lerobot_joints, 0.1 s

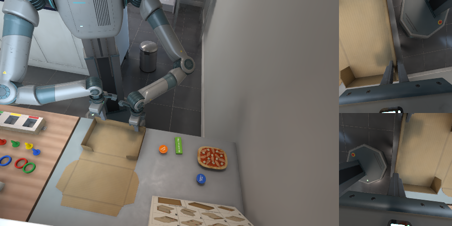R joints 49 26 -85 117 -129 94 27, 418 -65 868, 1 0 -100, 87 -49 1, 0. L joints 49 28 -79 100 53 -87 -50, 515 108 831, 0 0 -100, -87 50 0, 15. Torso joints 867. Base. Camera 1060 -5 1757, -52 29 -80, 34 93 12
{"right_j1.pos": 49.2, "right_j2.pos": 26.3, "right_j3.pos": -84.7, "right_j4.pos": 116.7, "right_j5.pos": -128.9, "right_j6.pos": 94.1, "right_j7.pos": 26.5, "right_grip.pos": 0, "left_j1.pos": 49.0, "left_j2.pos": 28.0, "left_j3.pos": -78.9, "left_j4.pos": 99.9, "left_j5.pos": 53.3, "left_j6.pos": -86.8, "left_j7.pos": -50.5, "left_grip.pos": 11, "t1.pos": 866.8, "forward.pos": 0.0, "left.pos": 0.0, "turn_left.pos": 0.0}

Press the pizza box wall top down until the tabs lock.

{"right_j1.pos": 48.3, "right_j2.pos": 26.3, "right_j3.pos": -85.2, "right_j4.pos": 115.2, "right_j5.pos": -129.8, "right_j6.pos": 92.5, "right_j7.pos": 25.8, "right_grip.pos": 0, "left_j1.pos": 49.5, "left_j2.pos": 28.1, "left_j3.pos": -78.6, "left_j4.pos": 100.3, "left_j5.pos": 53.9, "left_j6.pos": -87.4, "left_j7.pos": -50.4, "left_grip.pos": 7, "t1.pos": 865.3, "forward.pos": 0.2, "left.pos": 0.1, "turn_left.pos": 0.0}
